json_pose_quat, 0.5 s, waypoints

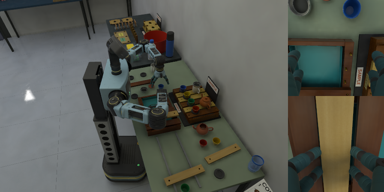R 345 -78 923, 0 -1 -100, -25 97 -1, 43, tips 19 -30 131, 19 29 131, -19 29 131, -19 -30 131. L 342 195 1005, 0 0 -100, 97 26 0, 112, tips 18 66 131, 19 -66 131, -19 -66 131, -19 66 131. Base. Camera 297 -1050 2072, -5 72 -70, 100 3 -4
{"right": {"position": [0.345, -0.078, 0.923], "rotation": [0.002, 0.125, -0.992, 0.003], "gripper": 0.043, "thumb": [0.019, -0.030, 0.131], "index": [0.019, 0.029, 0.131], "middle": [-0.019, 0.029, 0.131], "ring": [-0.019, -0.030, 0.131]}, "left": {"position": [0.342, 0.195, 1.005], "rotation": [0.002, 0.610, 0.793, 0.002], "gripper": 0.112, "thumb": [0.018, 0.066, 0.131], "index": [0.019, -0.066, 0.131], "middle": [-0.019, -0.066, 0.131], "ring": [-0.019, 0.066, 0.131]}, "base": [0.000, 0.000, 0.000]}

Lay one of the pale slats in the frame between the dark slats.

{"right": {"position": [0.343, -0.076, 0.921], "rotation": [0.000, 0.125, -0.992, -0.001], "gripper": 0.028, "thumb": [0.019, -0.022, 0.129], "index": [0.019, 0.014, 0.128], "middle": [-0.019, 0.015, 0.127], "ring": [-0.019, -0.014, 0.127]}}
